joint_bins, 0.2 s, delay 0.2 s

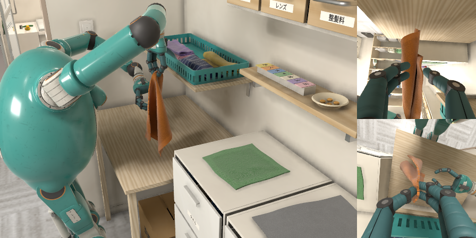R joints 126 58 -90 103 124 -83 -39, 395 -81 392, 0 7 -100, -29 95 7, 0, tips 0 -7 144, 12 8 145, -12 8 146. L joints 74 69 -84 113 -27 27 6, 395 39 206, 0 -90 -43, 100 0 -1, 26, tips 0 22 145, 12 -21 146, -12 -22 146. Torso joints 485. Base. Camera -68 -1414 868, 34 83 -43, 92 -39 -3

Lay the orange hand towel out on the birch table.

133 128 125 129 128 129 115 0 128 128 128 128 128 128 128 128 128 128 128 129 130 128 126 128 53 128 128 128 128 128 128 128 128 128 127 128 128 128
